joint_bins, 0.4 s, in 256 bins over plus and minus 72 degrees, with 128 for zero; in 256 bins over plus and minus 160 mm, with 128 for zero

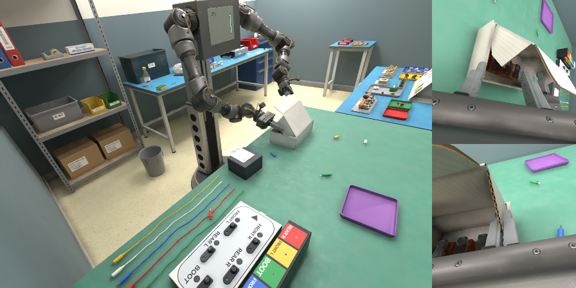R joints 30 16 -99 75 70 -41 -139, 566 -124 101, 96 -1 -28, 0 -100 2, 2. L joints 45 39 -91 107 2 -38 -67, 520 101 145, 62 -49 -61, -3 -80 60, 57. Torso joints 918. Base. Camera 941 -1015 645, -58 61 -54, 77 63 -11

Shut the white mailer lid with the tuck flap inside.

128 128 128 128 128 128 128 1 146 132 142 140 60 134 232 133 128 128 128 128
